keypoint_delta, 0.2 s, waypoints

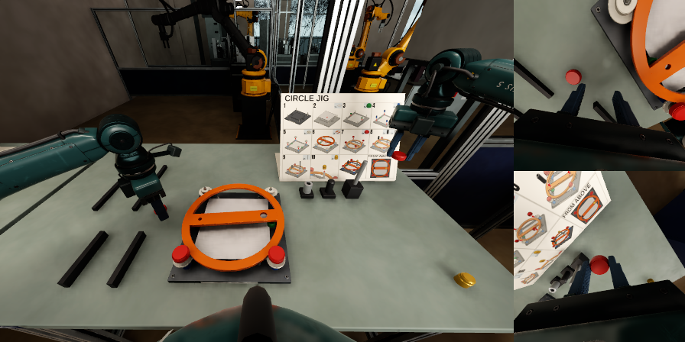R 398 255 406, 1 100 0, 86 -1 -51, 33. L -253 350 292, 0 100 -1, 63 -1 -77, 51. Base. Head 0 38. Camera 1264, 0 61 79, 100 0 0

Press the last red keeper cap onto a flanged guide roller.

R448498494526500483470500517 L474516531500501502500500502 B500500500
